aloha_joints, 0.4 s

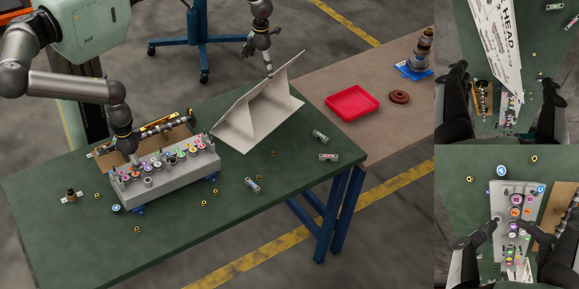R joints 108 39 -120 110 -66 7 -13, 505 -190 185, 0 4 -100, -99 14 0, 33, tips 0 -26 145, 23 102 129, 0 25 146, -23 103 129. L joints 134 46 -139 92 -73 28 -66, 564 391 322, 1 0 -100, 97 -24 1, 126, tips 0 76 145, 23 -74 147, 0 -74 147, -23 -74 147. Torso joints 854. Base. Camera 1505 -796 1438, -49 50 -72, 72 70 0
[2.333, 0.796, -2.429, 1.612, -1.274, 0.480, -1.148, 1.00, 0.000, 0.076, 0.145, 0.023, -0.074, 0.147, 0.000, -0.074, 0.147, -0.023, -0.074, 0.147, 1.883, 0.682, -2.087, 1.925, -1.149, 0.123, -0.220, 0.26, 0.000, -0.026, 0.145, 0.023, 0.102, 0.129, 0.000, 0.025, 0.146, -0.023, 0.103, 0.129, 0.854, 0.000, 0.000, 0.000]

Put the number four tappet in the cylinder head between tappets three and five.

[2.332, 0.795, -2.431, 1.607, -1.273, 0.482, -1.151, 1.00, 0.000, 0.076, 0.145, 0.023, -0.074, 0.147, 0.000, -0.074, 0.147, -0.023, -0.074, 0.147, 1.851, 0.886, -2.173, 1.903, -1.073, 0.064, -0.549, 0.30, 0.000, -0.028, 0.145, 0.023, 0.103, 0.130, 0.000, 0.027, 0.147, -0.023, 0.103, 0.130, 0.854, 0.000, 0.000, 0.000]
